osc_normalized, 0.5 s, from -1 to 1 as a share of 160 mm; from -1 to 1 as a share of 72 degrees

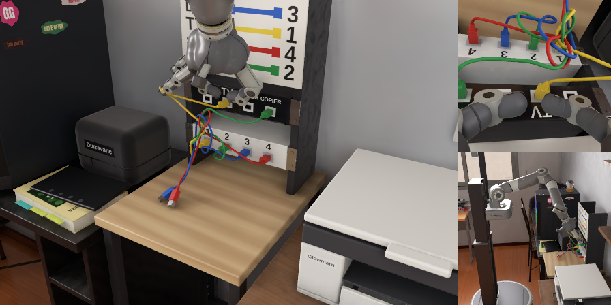R 646 -258 213, 47 21 -86, -19 97 13, 14, tips 0 -20 158, 30 122 160, 0 17 160, -30 124 157. Camera -58 -725 495, 76 49 -44, 54 -84 0

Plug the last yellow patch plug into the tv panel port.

[-0.146, -0.125, 0.377, -0.216, -0.005, 0.001, 0.82, 0.000, 0.000, 0.000, 0.000, 0.019, -0.031, 0.000, 0.000, 0.000, 0.000, 0.000, 0.000]
